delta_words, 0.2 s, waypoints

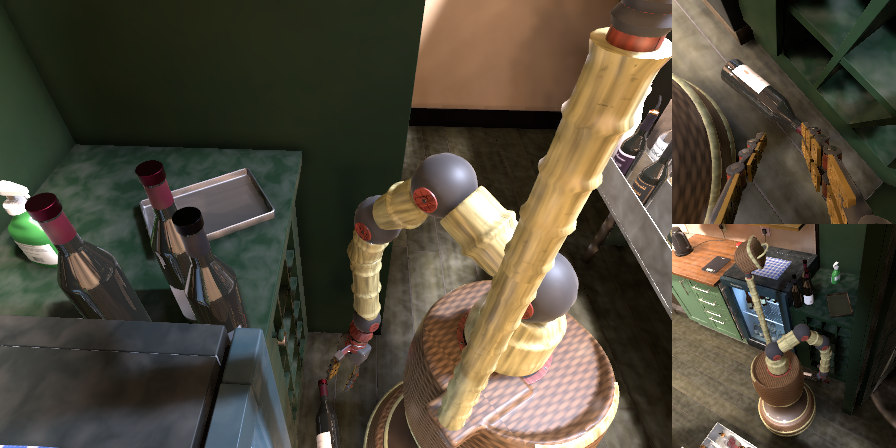R 7 1344 611, -28 93 -24, -75 -6 66, 52. Camera 1545, 0 71 70, 100 1 0

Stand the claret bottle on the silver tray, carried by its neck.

R left 10 down 19 away 13 tipaway 2 ccw 9
